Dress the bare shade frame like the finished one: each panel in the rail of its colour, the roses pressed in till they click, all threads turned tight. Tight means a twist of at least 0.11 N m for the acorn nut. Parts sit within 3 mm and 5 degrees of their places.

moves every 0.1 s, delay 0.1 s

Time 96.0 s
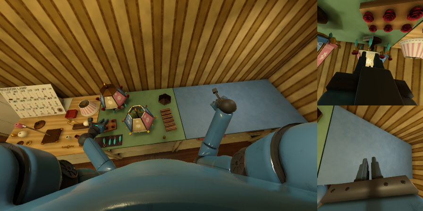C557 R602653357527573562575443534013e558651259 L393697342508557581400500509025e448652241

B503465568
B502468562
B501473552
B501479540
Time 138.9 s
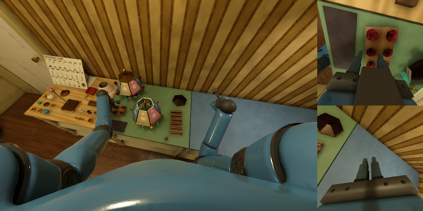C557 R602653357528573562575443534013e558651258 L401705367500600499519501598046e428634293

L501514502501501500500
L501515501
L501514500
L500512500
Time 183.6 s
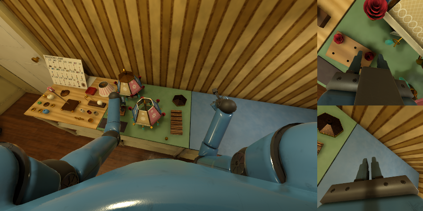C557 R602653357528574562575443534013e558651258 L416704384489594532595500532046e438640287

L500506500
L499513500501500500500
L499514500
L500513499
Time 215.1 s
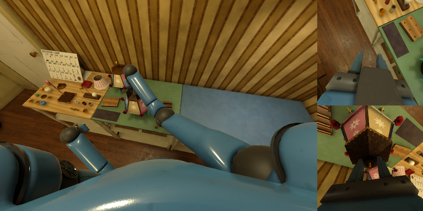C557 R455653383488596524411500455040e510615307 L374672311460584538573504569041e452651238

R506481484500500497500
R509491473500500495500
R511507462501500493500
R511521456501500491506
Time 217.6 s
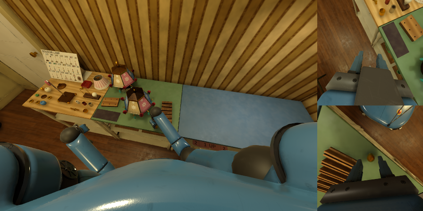C557 R497708334500600500422500437046e542649268 L374672311460584538573504569041e452651238

R498513500
R498515500
R499513500
R500512500
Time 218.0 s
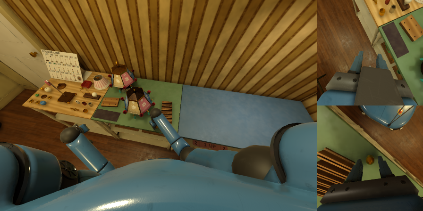C557 R496713334500600500423500437046e541649268 L374672311460584538573504569041e452651238

R500511500
R500506500
hold
hold
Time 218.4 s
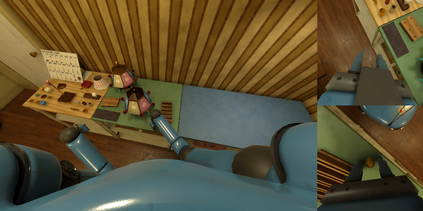C557 R496717334500600500423500437046e541649269 L374672311460584538573504569041e452651238

R501500500500500500470
hold
hold
hold
hold
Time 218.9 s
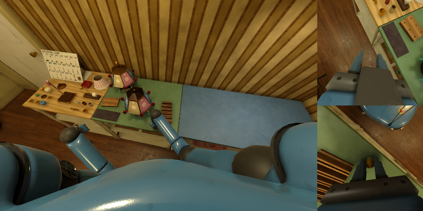C557 R496717334500600500423500437026e541649269 L374672311460584538573504569041e452651238

hold
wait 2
R499488501
R498475503
R494463510
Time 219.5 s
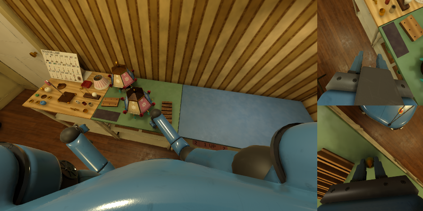C557 R496713335500600500423500437025e541649269 L374672311460584538573504569041e452651238

R490456517500501499500
R486453523500502499500
R485453526501502500500
R484454529502502500500
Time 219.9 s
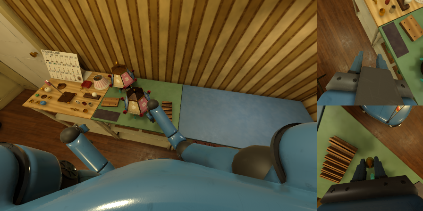C557 R491694343501600501422501438025e537646275 L374672311460584538573504569041e452651238

R483456530503502501500
R482457531504501501500
R482457532506501502500
R483457532507501503500
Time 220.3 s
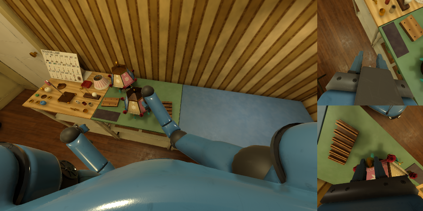C557 R484675356499600506420503440025e528639288 L374672311460584538573504569041e452651238

R484457533507501503500
R483456533506501503500
R482457531505500502500
R475462528500498500500
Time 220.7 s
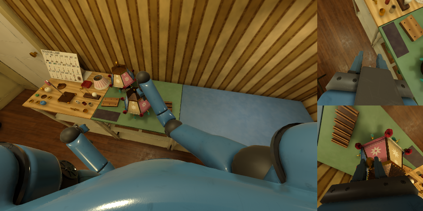C557 R477658369496599514419505441025e521630299 L374672311460584538573504569041e452651238

R467468525495498498500
R466474518492498497500
R469479511492497497500
R474485507493497498500
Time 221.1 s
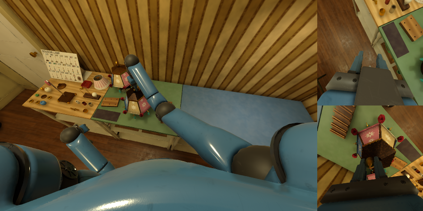C557 R463643380498600507421503439025e510610312 L374672311460584538572504569041e452651237

R481497504495498499500
R489506501497499499500
R496506500
hold
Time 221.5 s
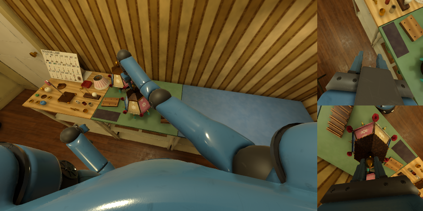C557 R455642381501600500423501436025e503592318 L374672311460584538573504569041e452651238

hold
hold
R500502500
R500505500500501501500
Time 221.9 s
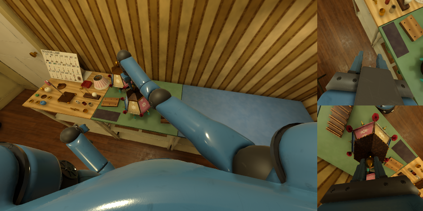C557 R455642382501600500423501436025e503592318 L374672311460584538573504569041e452651238

R501506500
R501505500
R500504500
R500504499
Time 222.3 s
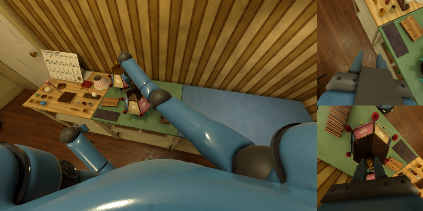C557 R455645382500600500422500437025e503593318 L374672311460584538573504569041e452651238

hold
R500501500
R500500500
hold
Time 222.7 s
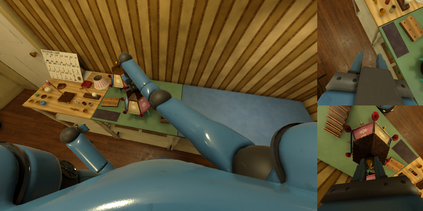C557 R455646382500600500422500437025e503593318 L374672311460584538573504569041e452651238

R500499500500504500504
R500499500500523500500
R500499500500543500500
R500499500500553500500
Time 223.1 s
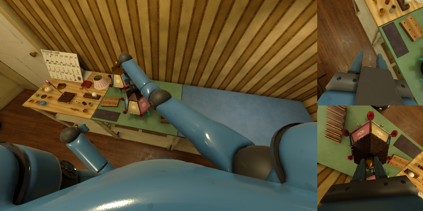C557 R455646382500600500410500457025e503593318 L374672311460584538573504569041e452651238

R500499500500555500500
R500499500500555500500
R500498500501555500500
R500498500501555500500
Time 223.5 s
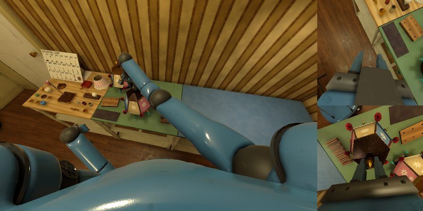C557 R455646382500600500407500538025e503593318 L374672311460584538573504569041e452651238

R500498500500555500500
R500498500500555500500
R500498500501555500500
R500498500501555500500
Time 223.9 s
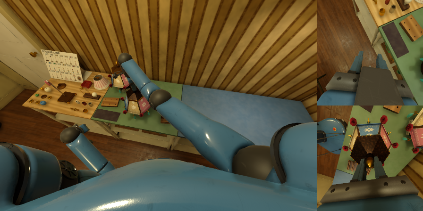C557 R455646382500600500466500594025e503593318 L374672311460584538573504569041e452651238

R500498500500554500500
R500498500501555500500
R500498500501552500500
R500498500501534500500
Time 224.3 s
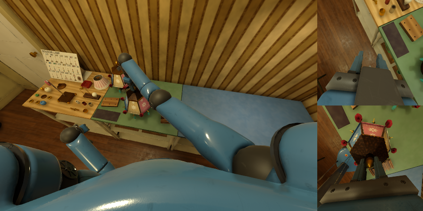C557 R455646381501600500546500589025e503593318 L374672311460584538573504569041e452651238

R500498500500514500510
R500498500500505500509
R500498500501503500500
hold
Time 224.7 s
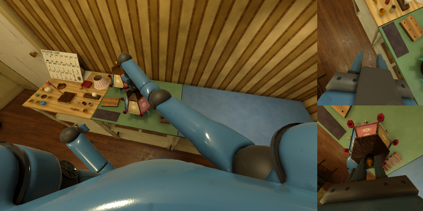C557 R455646381501600500565500576025e503592318 L374672311460584538573504569041e452651238

R500499500
hold
hold
hold
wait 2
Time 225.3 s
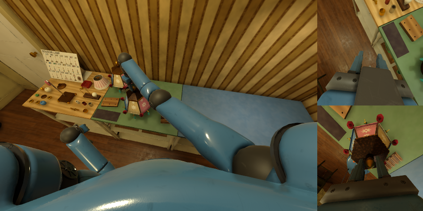C557 R455646382501600501566499575034e503593318 L374672311460584538573504569041e452651238

R500500499500477500500
R500500500499453500500
R500500500499446500500
R500499500500445500500
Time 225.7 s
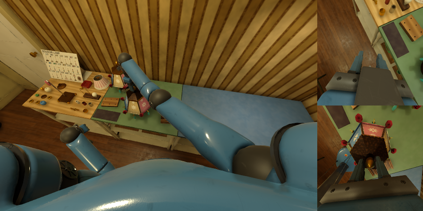C557 R455646382501600500536499593034e503592318 L374672311460584538573504569041e452651238

R500499500500445500500
R500500500500445500500
R500500500500445500500
R500500499500445500500
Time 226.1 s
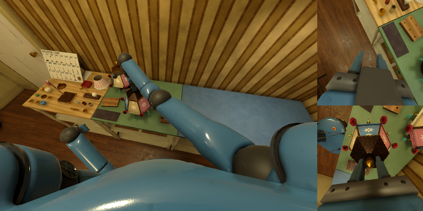C557 R455646382500600501446499584034e503593318 L374672311460584538573504569041e452651238

R500499499500444500500
R501500500499445500500
R501500500499445499500
R500499500500445500500
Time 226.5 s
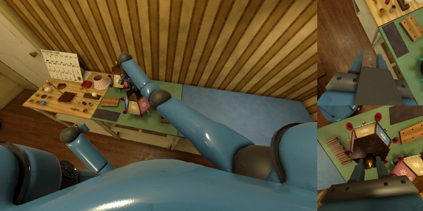C557 R455646382500600500401500516034e503593318 L374672311460584538573504569041e452651238

R499499499500445500500
R500500500500445500500
R500500500500445500500
R501499500500445500500
